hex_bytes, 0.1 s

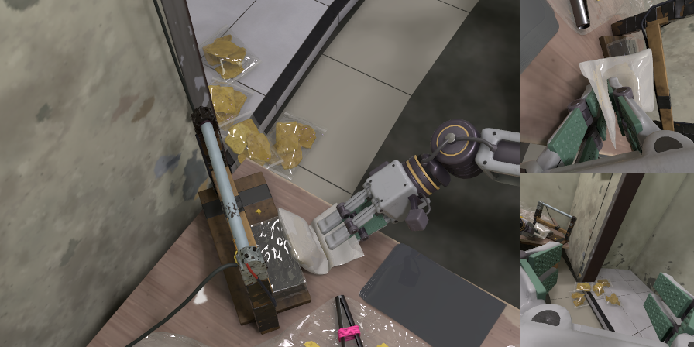R 400 825 1166, -93 7 -35, -35 -12 93, 112. L 8 1061 567, -83 46 -32, -44 -89 -14, 14. Camera 1091, -9 84 54, 99 11 0

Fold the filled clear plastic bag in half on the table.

80080080080080080000280C7E376B8247F77EDCE3
